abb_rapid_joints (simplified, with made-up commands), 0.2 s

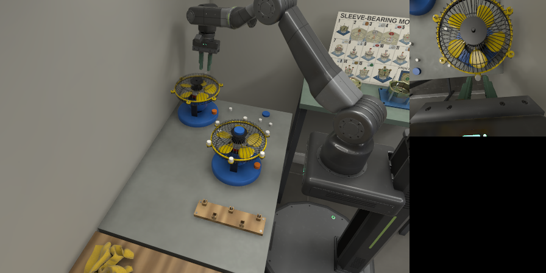R joints 25 60 41 11 83 63, 658 -308 187, 1 21 -98, 100 0 1, 25. Torso joints 482. Base. Camera 287 779 862, 24 -68 -69, -95 -31 -2
MoveAbsJ [25.4,60.1,41.3,11.1,83.4,62.8], v10, fine, tool0;
g_MoveTo 25.0;
Set_torso [481.9];
Set_base [0.0,0.0,0.0];

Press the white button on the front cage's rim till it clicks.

MoveAbsJ [24.7,58.5,44.0,8.5,80.7,63.6], v60, fine, tool0;
Set_base [-0.1,0.0,0.0];
